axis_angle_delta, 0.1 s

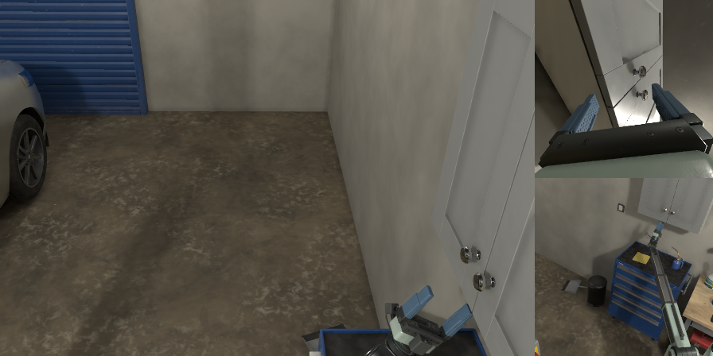R 643 -840 1393, 0 -50 87, 0 87 50, 94. Camera -113 -462 2182, 84 -1 -54, -1 -100 1

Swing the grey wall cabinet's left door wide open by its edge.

position: 0.2 0.0 1.7; rotation: -0.28 0.96 0.02 0.1
